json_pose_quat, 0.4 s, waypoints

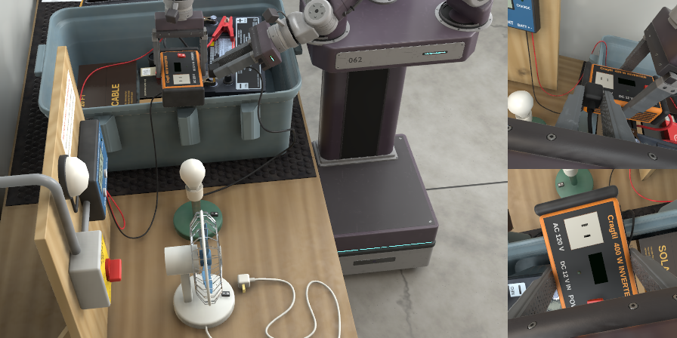R 180 -556 918, 22 -6 -97, 2 -100 7, 96. L 251 -465 973, 1 -89 -45, -100 -1 0, 25. Camera 1589 -517 2036, -69 6 -72, 11 99 -2
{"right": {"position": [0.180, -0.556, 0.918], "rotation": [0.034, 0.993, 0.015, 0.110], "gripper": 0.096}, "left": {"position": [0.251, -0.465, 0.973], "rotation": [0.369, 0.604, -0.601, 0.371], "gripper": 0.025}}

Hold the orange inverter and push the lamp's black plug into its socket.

{"right": {"position": [0.185, -0.547, 0.918], "rotation": [0.030, 0.993, 0.011, 0.114], "gripper": 0.086}, "left": {"gripper": 0.000}}
